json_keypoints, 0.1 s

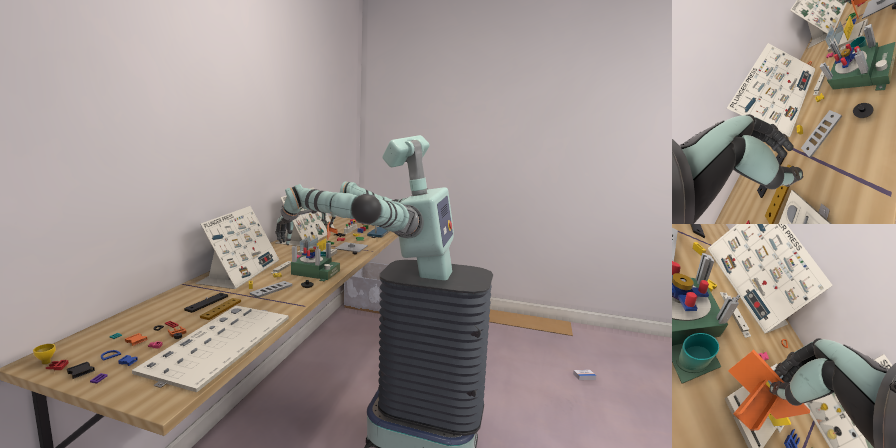R 561 -226 173, 0 0 -100, 95 32 0, 0, tips 13 34 104, 20 46 105, 5 46 105. L 465 387 251, 0 0 -100, -88 48 0, 23, tips 12 -22 105, 20 -57 105, 6 -57 105. Base. Camera -334 1812 687, 38 -90 -22, -92 -39 1
{"right": {"points": [560.7, -225.8, 292.9, 551.6, -228.9, 172.9, 570.5, -222.4, 173.0], "thumb": [13.2, 33.7, 103.7], "index": [20.2, 46.1, 105.0], "middle": [5.1, 45.9, 105.4]}, "left": {"points": [464.6, 387.3, 371.4, 446.4, 397.5, 251.3, 483.9, 377.1, 251.5], "thumb": [12.1, -21.7, 104.8], "index": [19.7, -56.9, 104.9], "middle": [5.7, -57.1, 105.1]}, "base": [0.0, 0.0, 0.000]}

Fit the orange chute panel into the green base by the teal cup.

{"right": {"points": [558.4, -204.7, 302.6, 550.0, -208.9, 182.6, 567.7, -199.6, 182.7], "thumb": [14.0, 42.4, 100.5], "index": [18.8, 41.0, 103.2], "middle": [5.1, 41.2, 103.1]}, "left": {"points": [464.7, 387.4, 371.5, 446.3, 397.4, 251.4, 483.8, 377.1, 251.5], "thumb": [12.2, -21.5, 104.8], "middle": [5.7, -57.0, 105.1]}}
